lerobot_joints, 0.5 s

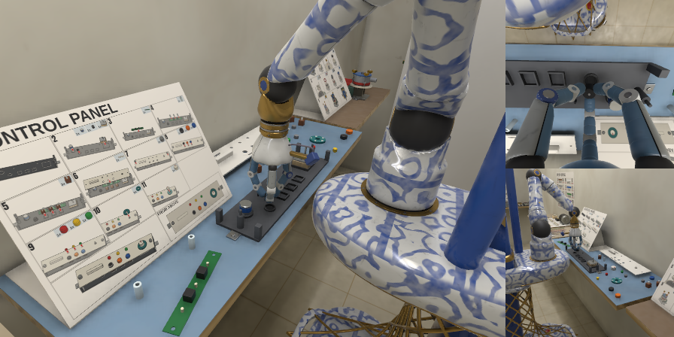R joints -94 31 -77 141 49 42 -82, 316 127 47, 1 0 -100, 49 87 1, 15, tips 0 -16 147, 13 7 146, -13 7 147. Torso joints 527. Base. Camera 57 663 433, 43 -76 -48, -86 -51 3
{"j1.pos": -93.8, "j2.pos": 31.3, "j3.pos": -76.8, "j4.pos": 140.7, "j5.pos": 48.8, "j6.pos": 42.2, "j7.pos": -81.5, "grip.pos": 10, "thumb_x.pos": 0.0, "thumb_y.pos": -16.2, "thumb_z.pos": 146.6, "index_x.pos": 12.9, "index_y.pos": 7.3, "index_z.pos": 146.3, "middle_x.pos": -12.9, "middle_y.pos": 7.3, "middle_z.pos": 146.5, "t1.pos": 526.5, "forward.pos": 0.0, "left.pos": 0.0, "turn_left.pos": 0.0}

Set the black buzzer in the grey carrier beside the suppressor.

{"j1.pos": -93.3, "j2.pos": 32.0, "j3.pos": -74.9, "j4.pos": 141.3, "j5.pos": 50.2, "j6.pos": 41.5, "j7.pos": -80.9, "grip.pos": 0, "thumb_x.pos": 0.0, "thumb_y.pos": -5.8, "thumb_z.pos": 141.8, "index_x.pos": 0.1, "index_y.pos": 0.2, "index_z.pos": 139.5, "middle_x.pos": 0.0, "middle_y.pos": 0.0, "middle_z.pos": 139.6, "t1.pos": 526.6, "forward.pos": 0.1, "left.pos": 0.0, "turn_left.pos": 0.0}
